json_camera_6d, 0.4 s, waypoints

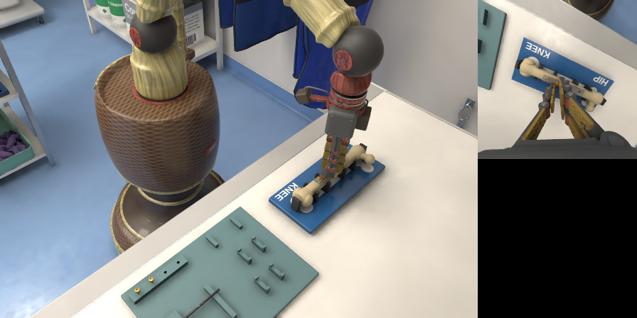R 197 17 896, 0 70 71, 33 -67 66, 7. Base. Camera 730, 0 -70 -72
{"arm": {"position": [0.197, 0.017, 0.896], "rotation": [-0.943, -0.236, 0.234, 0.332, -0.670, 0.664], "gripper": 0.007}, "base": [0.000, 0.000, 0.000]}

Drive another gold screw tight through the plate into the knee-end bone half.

{"arm": {"position": [0.194, 0.020, 0.894], "rotation": [-0.546, -0.598, 0.587, 0.838, -0.386, 0.386], "gripper": 0.022}, "base": [0.000, 0.000, 0.000]}
